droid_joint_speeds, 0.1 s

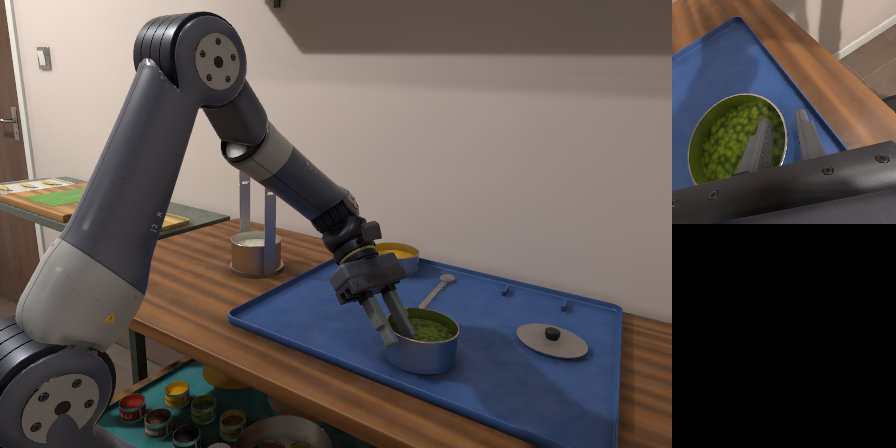R joints 9 36 89 -49 75 123, 446 -223 61, -26 -70 -67, -94 35 0, 27. Torso joints 376. Base. Camera -133 -445 401, 83 49 -28, 52 -85 5

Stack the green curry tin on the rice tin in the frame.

[-0.01, -0.01, 0.01, 0.00, 0.01, 0.00, 1.00, 0.000, 0.000, 0.000, 0.00]
